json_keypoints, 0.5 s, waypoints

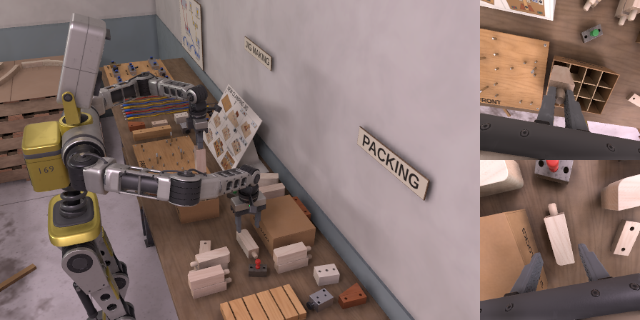R 536 -244 99, 0 0 -100, -100 -7 0, 58. L 466 130 236, 0 0 -100, -2 -100 0, 15. Base. Camera 110 -1416 1136, 27 81 -53, 95 -32 0
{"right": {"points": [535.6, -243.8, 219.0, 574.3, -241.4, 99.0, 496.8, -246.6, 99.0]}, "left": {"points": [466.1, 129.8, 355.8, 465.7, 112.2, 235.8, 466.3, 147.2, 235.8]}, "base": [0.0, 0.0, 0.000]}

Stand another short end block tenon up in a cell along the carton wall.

{"right": {"points": [534.8, -241.7, 148.6, 573.6, -239.2, 28.6, 496.1, -244.5, 28.6]}, "left": {"points": [466.8, 129.1, 272.5, 466.4, 118.8, 152.5, 467.0, 139.3, 152.5]}}
